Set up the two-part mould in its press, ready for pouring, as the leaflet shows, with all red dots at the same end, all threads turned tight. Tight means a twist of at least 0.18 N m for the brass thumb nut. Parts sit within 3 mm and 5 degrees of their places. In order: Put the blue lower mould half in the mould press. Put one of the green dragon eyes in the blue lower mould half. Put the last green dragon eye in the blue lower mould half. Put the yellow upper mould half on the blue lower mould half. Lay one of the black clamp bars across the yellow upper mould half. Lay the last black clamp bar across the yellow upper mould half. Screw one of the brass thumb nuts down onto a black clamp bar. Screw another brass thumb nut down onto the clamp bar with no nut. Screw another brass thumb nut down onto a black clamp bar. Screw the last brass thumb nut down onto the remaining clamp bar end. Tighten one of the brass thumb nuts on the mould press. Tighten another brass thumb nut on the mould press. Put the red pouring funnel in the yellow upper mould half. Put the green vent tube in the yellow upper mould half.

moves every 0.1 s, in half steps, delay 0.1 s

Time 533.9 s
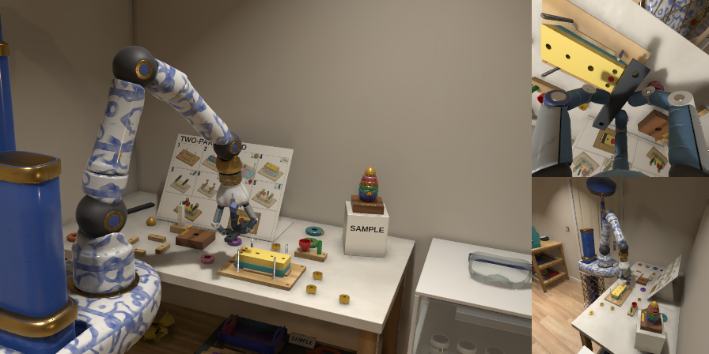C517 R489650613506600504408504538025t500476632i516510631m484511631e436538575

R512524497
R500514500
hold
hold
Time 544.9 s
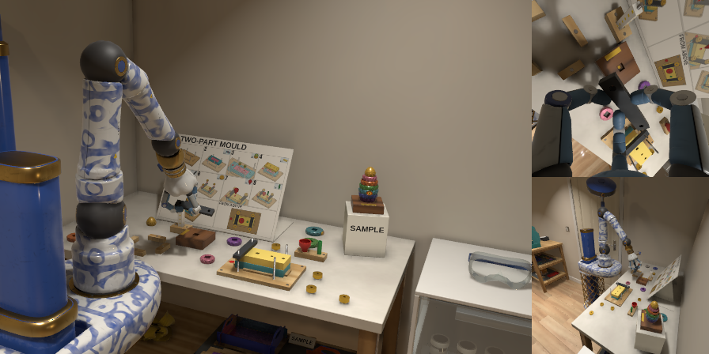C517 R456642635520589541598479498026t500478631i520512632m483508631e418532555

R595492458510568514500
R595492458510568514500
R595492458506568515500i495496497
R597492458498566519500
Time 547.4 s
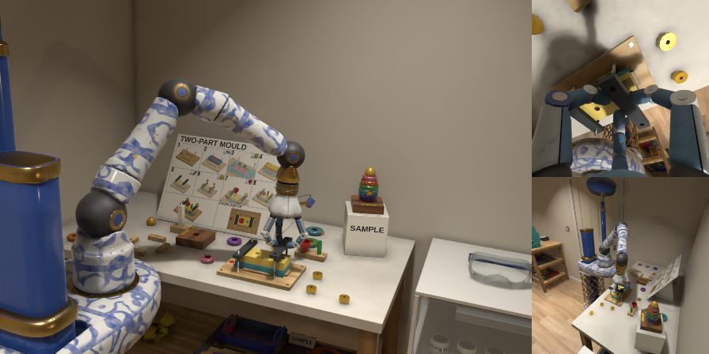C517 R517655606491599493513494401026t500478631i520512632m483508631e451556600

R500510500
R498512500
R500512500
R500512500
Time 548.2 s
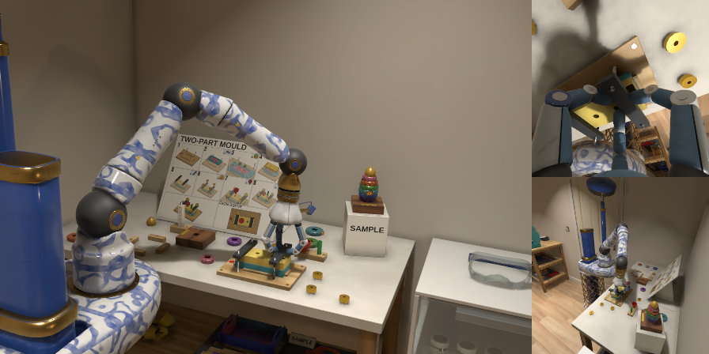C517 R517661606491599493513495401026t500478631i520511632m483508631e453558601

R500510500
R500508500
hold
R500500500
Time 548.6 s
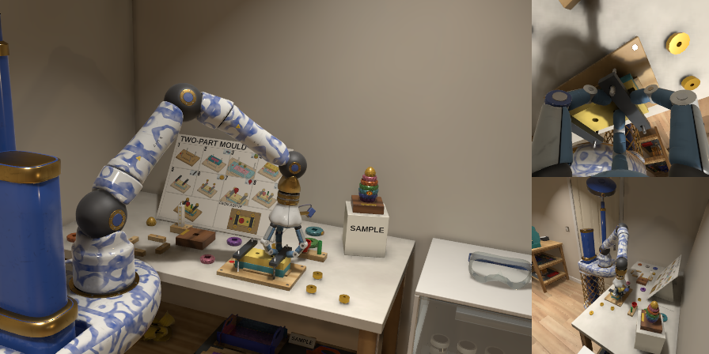C517 R517662607491599493513495401026t500478631i520511632m483508630e453559602

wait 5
R500500500500502500500m502501499
Rt500499500i497499498m500502500
R500500500500502500500t500496501i501501500m495505502
Rt500494501i504503500m492506502
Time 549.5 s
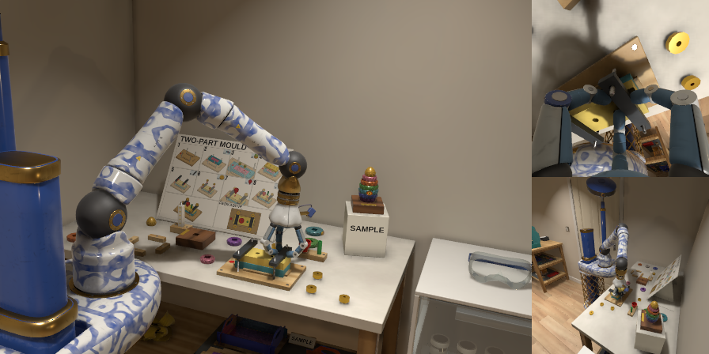C517 R517662607491599493512495401029t500477632i521512632m482509631e453559602

Rt500494502i504503501m492506502
R500496498t500496501i504503501m495503501
R501482498500496500500t500499500m499501500
R505468495503490495500i502501500
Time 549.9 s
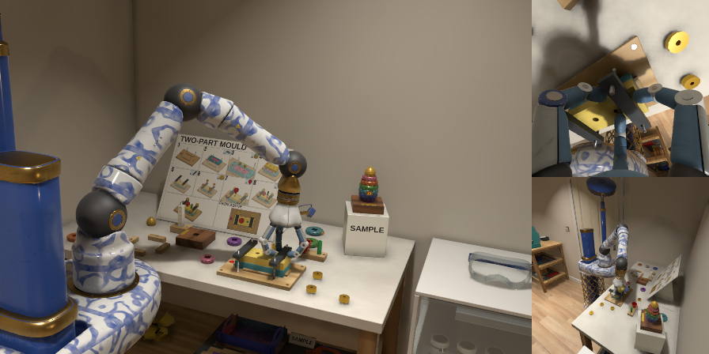C517 R517659606491599494513495401042t500471633i525515633m475514632e453558601

R518464481513474478500i500499500
R530468464521456458500
R538478454521446441500
R541490455515442435500
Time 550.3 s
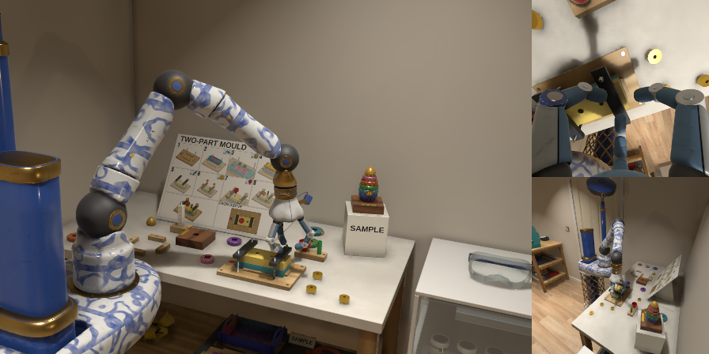C517 R523654601518598507538499408041t500471633i525514633m475514632e446547589

R543498455499436438500
R546500452483432447500
R549502449468430462500
R552504450457428477500
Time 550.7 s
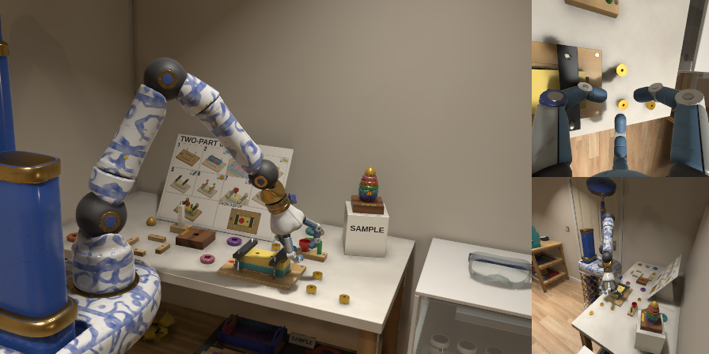C517 R534653591548587515572471437041t500471633i525514633m475514632e448541571

R552506452453428483500
R554508452452428489500
R555510454454430507500
R554512458456434529500
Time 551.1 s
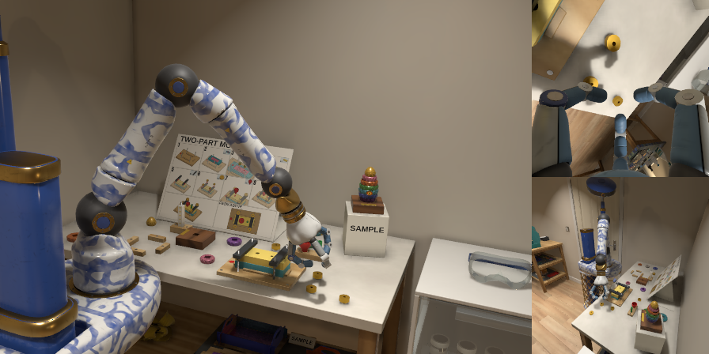C517 R545655581546588511589455494041t500471633i525514633m475514632e457545567

R554516458462438546500
R551520457470442555500
R544530462479450550500
R534536471489460540500
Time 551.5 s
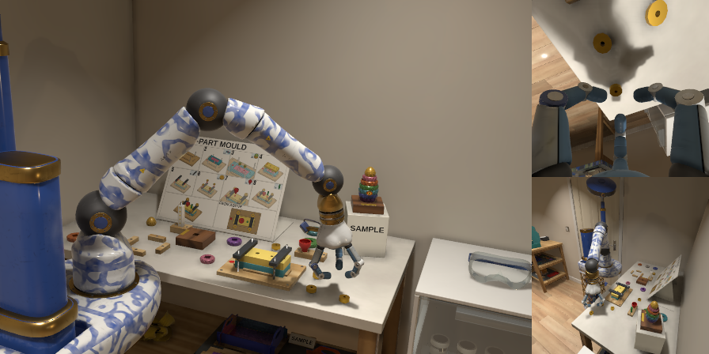C517 R555660572509600502591491541041t500471633i525514633m475514632e476562566

R519534485495476522500
R507528494499488506500
R498514500
R498504500
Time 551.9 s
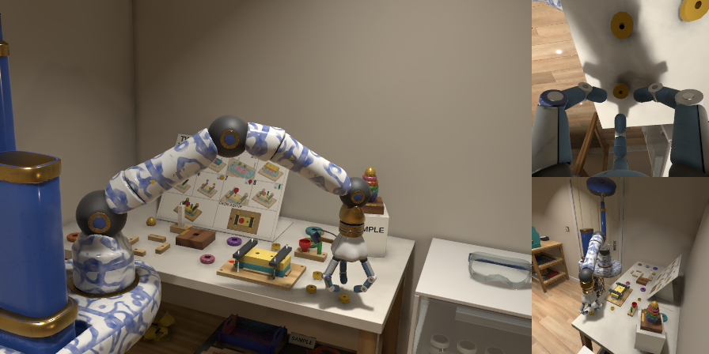C517 R557666570499600501585500552041t500471633i525514633m475514632e483571565

hold
hold
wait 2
R500512500
R500524500
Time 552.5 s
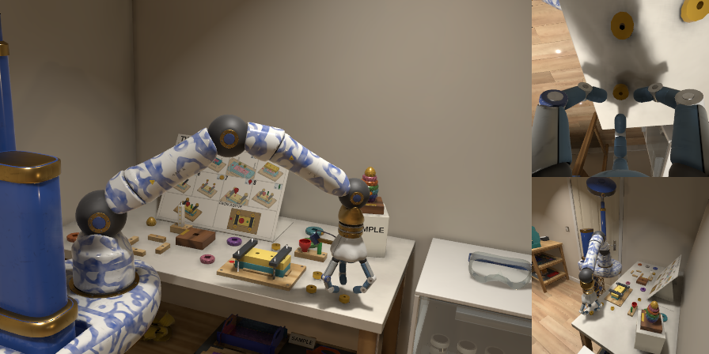C517 R557667570500600501586500552041t500471633i525514633m475514632e483571565

R500532502
R500532500
R500526500
R500516500
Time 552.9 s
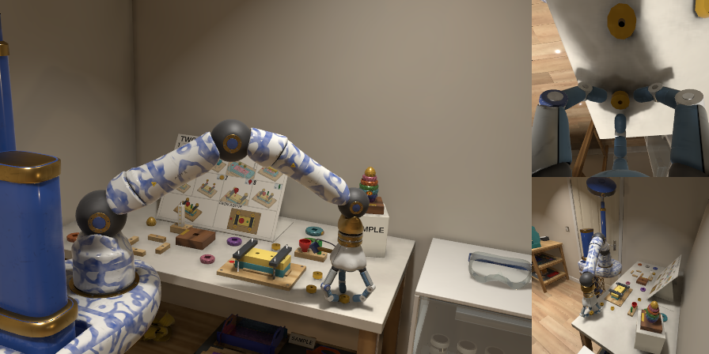C517 R557673570500600501586500552041t500471633i525514633m475514632e485574565

R500508500
hold
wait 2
Rt500505500i495498500m504498500
hold
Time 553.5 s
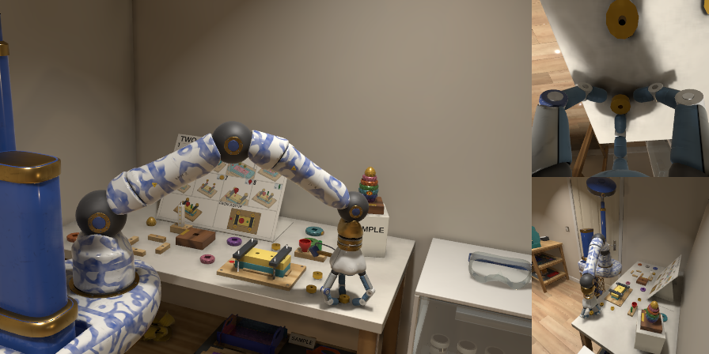C517 R557674570500600501586500552040t500472633i525514633m476514632e485574565

Rt500504500i495498500m504498500
Rt500503500i496497500m504498500
Rt500503500i496497500m504497500
Rt500503500i496497500m504497500
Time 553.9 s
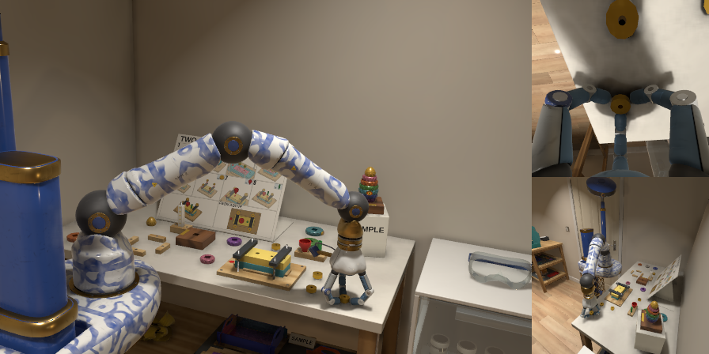C517 R557674570500600501586500552028t500477633i519511633m481511632e485574565

Rt500503500i495498500m504497500
Rt500499500i499500500m501500500
Rt500501499i497499498m503499498
Rt500503497i494497495m505497496
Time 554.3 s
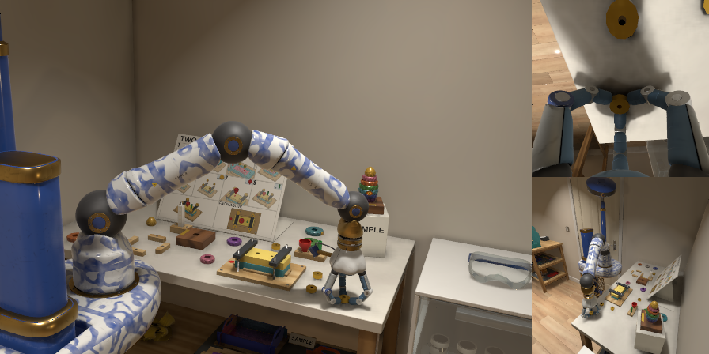C517 R557674570500600501586500552024t500478633i517509633m483510633e485574565

Rt500504497i494496495m506497496
Ri494497497
Ri495497497
Rt500503499
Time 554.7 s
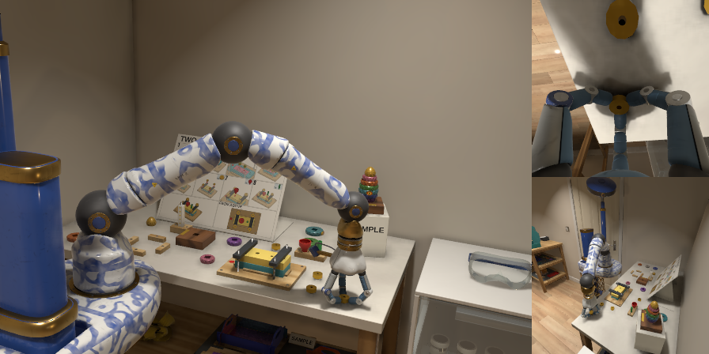C517 R557674570500600501586500552022t500479631i516509632m484509632e485574565

Rm505497497
R500492500
R498480500500498500500
R493468504500486492500
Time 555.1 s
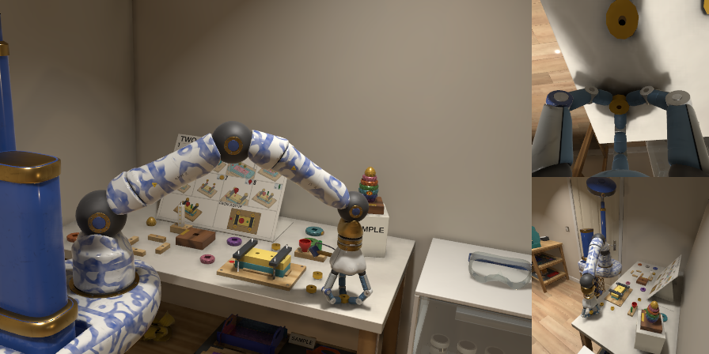C517 R557673570500600501586500552022t500479632i516508632m484509632e485573565

R480460509501468479500
R466456514500452465500
R455460517496442451500
R451468520491436447500
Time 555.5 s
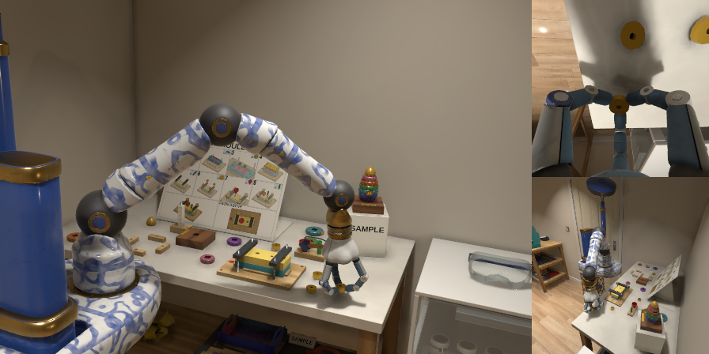C517 R551664573524597503563482576022t500479632i516508632m484509632e472556563

R447474521484430450500
R448478523476426462500
R448480525471424480500
R450482524465422490500
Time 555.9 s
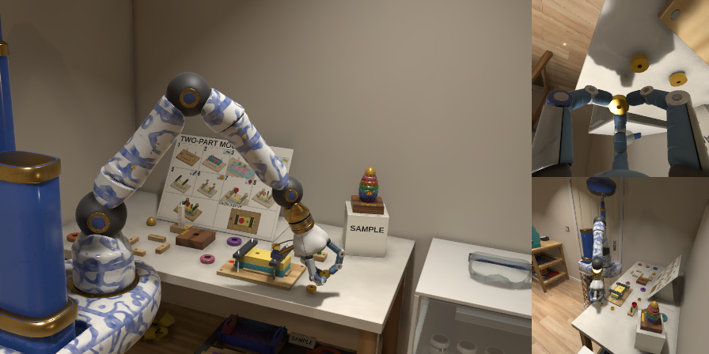C517 R542659577547588508516483597022t500479632i516508632m484509631e458545561

R452482524463422492500
R450482524464422494500i495497498m504496498
R450482524463422499500
R450484524465422508500
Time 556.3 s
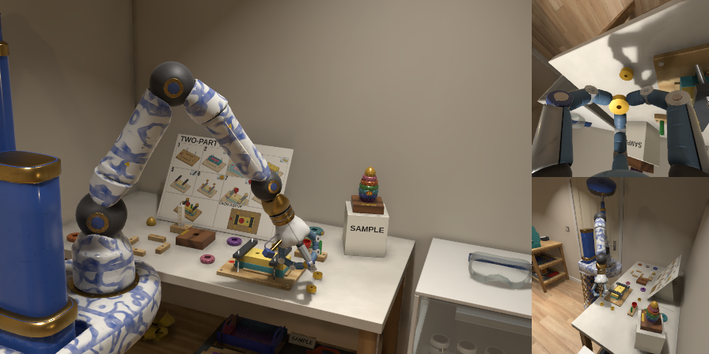C517 R530655583545588511453513587022t500479632i516508632m483509632e450541558

R453484526466424523500
R457484525467428535500e515508470
R457486527472432544500
R455492527478442544500
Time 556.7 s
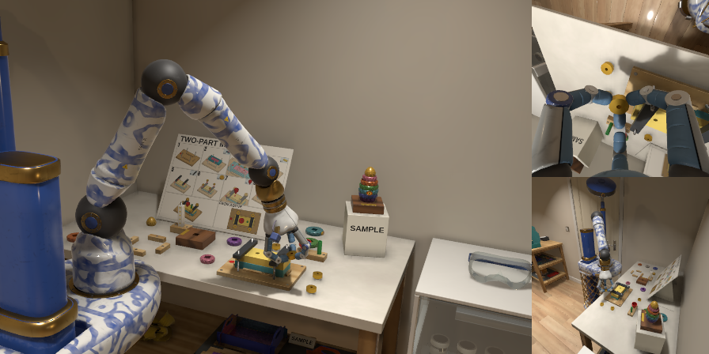C517 R521652587525597508416517552022t500479632i516508632m483508632e452542552

R458496523484452537500
R467504518491466523500
R480512511497480511500
R491514504499492504500
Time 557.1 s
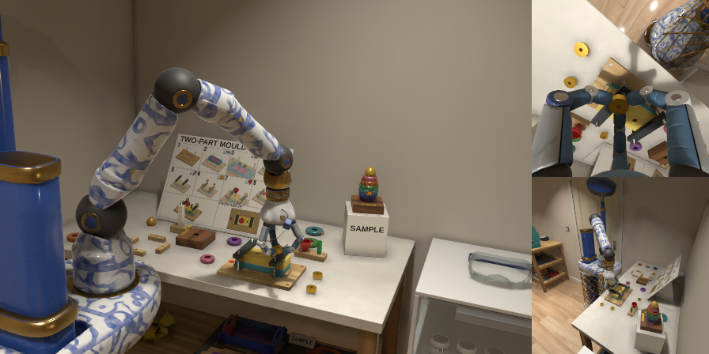C517 R513652591502600501402502522022t500479632i516508632m483508632e458545552

R499508502500498502500
hold
hold
R500500500500500500500
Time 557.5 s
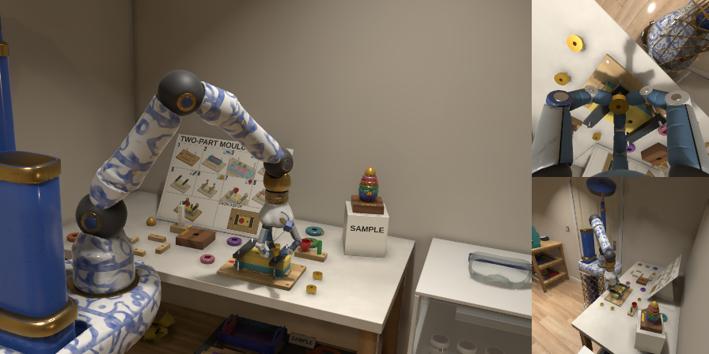C517 R512654592501600501402501520022t500479632i516508632m483508632e458545552

hold
R498502500498500500500
R498506500
R500510500
R500512500
R500512500
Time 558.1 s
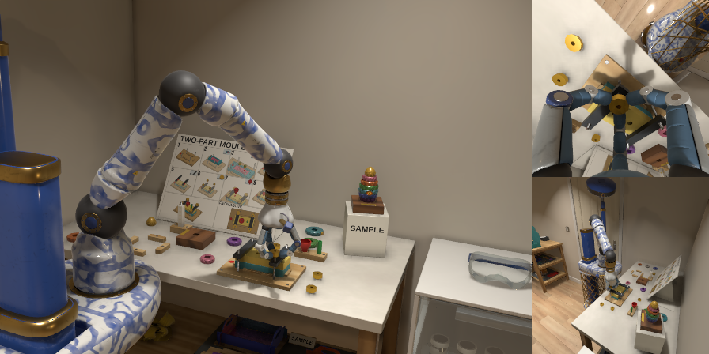C517 R512656592501600501402500520022t500479632i516508632m483508632e460546552

R500510500500500498500
R500508500
hold
hold
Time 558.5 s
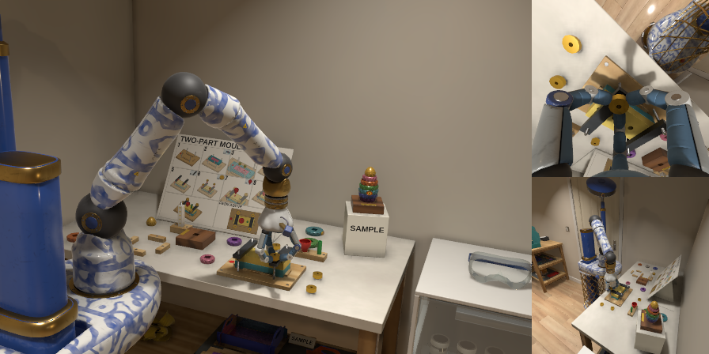C517 R512657592501600500402501520022t500479632i516508632m483508632e460546552

R502500500500548502500
R504498499500596502500
R504498499500618502500
R502500500500620500500t500504498i495497496m505497497
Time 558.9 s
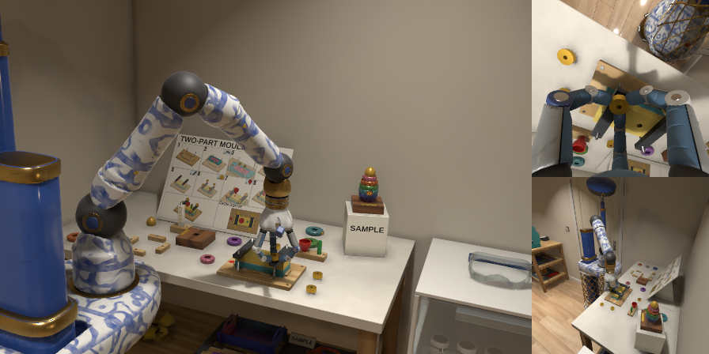C517 R513657592500600500420500560022t500479632i516508633m484509632e459546556

R502500500500620500500
R502500500498620500500t500503498m504496497
R500500498498620500500
R500500498500620500500i494497496
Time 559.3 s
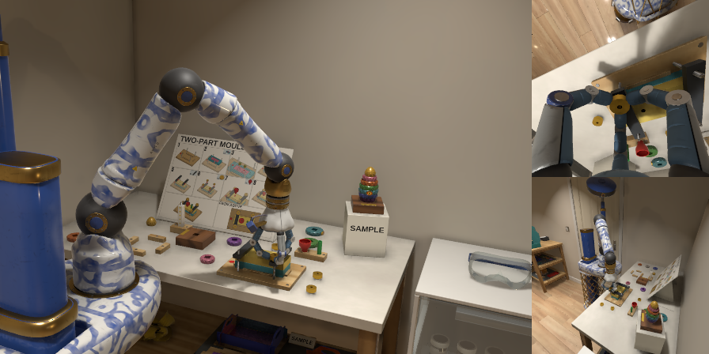C517 R513658592500600500495500600022t500480632i517508632m484509632e457545562

R500500498500620500500m505495496
R500500498500620500500t500504498i493497496
R500500498500620500500
R498498499500620500500e494498516
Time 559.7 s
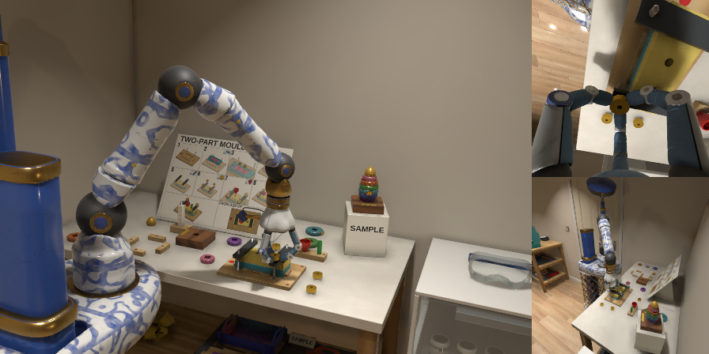C517 R513658592500600500573500568021t500480631i516508632m484509631e455544568

R498498499500620500500
R498500499500620500500
R498500500500618500500
R498498500500618500500
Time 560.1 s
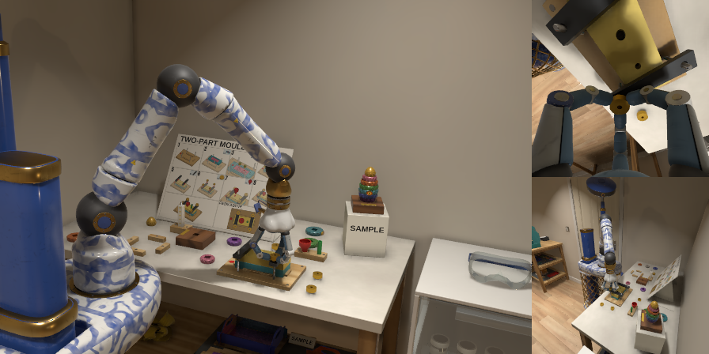C517 R513658592499600501599501487021t500480632i516508632m484509631e454544572

R498498500498620500500
R498500500498620500500
R498500500500620498500
R498498500500618498500
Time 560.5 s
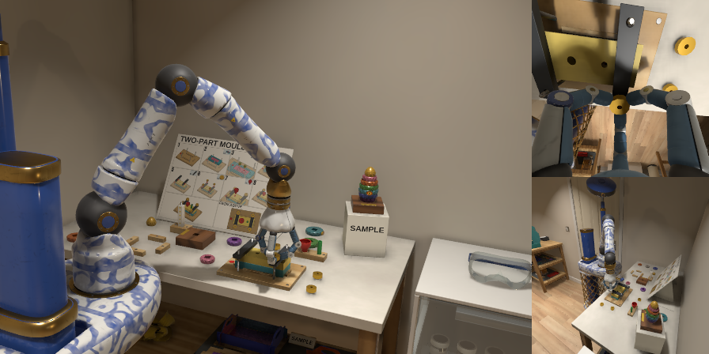C517 R513658592499600501554501416021t500480632i516508632m484509632e452545577

R498498500500620500500e493502520
R499500502500620500500
R499500502500620500500
R500498502498618500500
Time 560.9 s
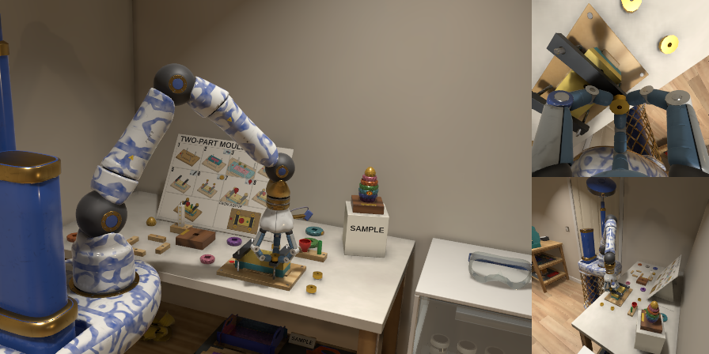C517 R513658591499600501469501405021t500480632i516508632m484509632e450546582

R500498502498618500500
R500498502498610499500
R500498502500572498500
hold
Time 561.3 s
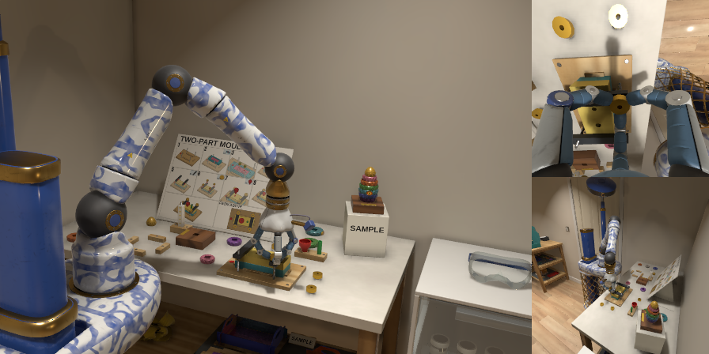C517 R512658592500600501410500456021t500480632i516508632m484509632e448547588

R502498500500504500500
hold
Rt500502499i495498497m504496498
R500498502500496500500t500501499i498499499m501499499
R500500502500490500500t500499500i501500500m499500500
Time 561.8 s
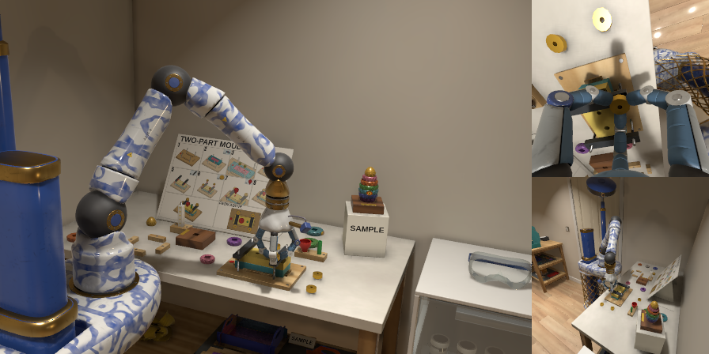C517 R512658591500600501408500462022t500480632i516508632m484509632e448547588

R500500500500472500500t500499500i501500500m499501500
R502500500500448500500t500498500i501501500m498501500
R500500500500418500500t500497500i502501500m498501500
R500500500500394500500t500496499i503501499m497502499e511494469
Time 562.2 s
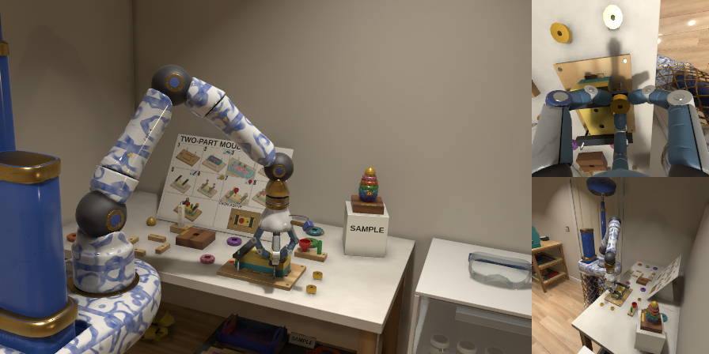C517 R513658592500600501422501438026t500478632i518510633m482510632e449546585

R500500500500384502500t500498500
R500500500500382502500i502502500m498501500
R500500500500382500500t500500501m499501501
R500498498500382500500
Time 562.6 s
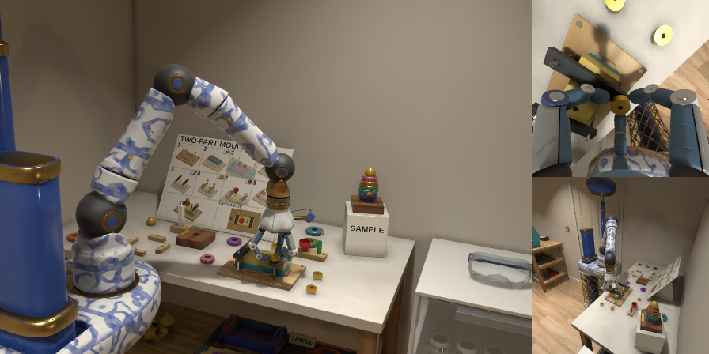C517 R513658592499600501495501400032t500475632i521511632m479512632e451545579

R500498498500382500500
R500500500500382500500
R500500500500382502500
R500500500500382502500
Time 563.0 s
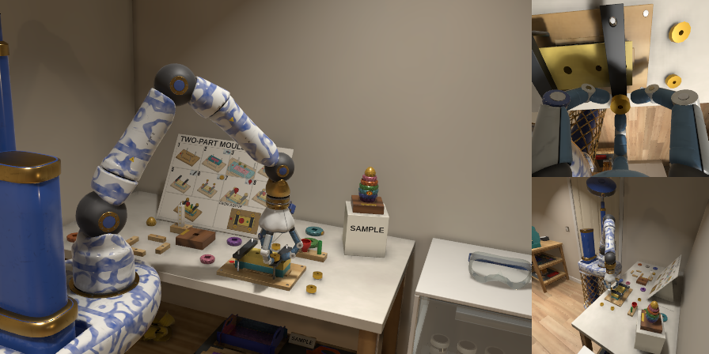C517 R513658592500600500572500431033t500475632i521512632m479512632e453545575

R500500500502384501500
R500500500502384500500
R500500500500382500500
R500500500500382500500e512500472
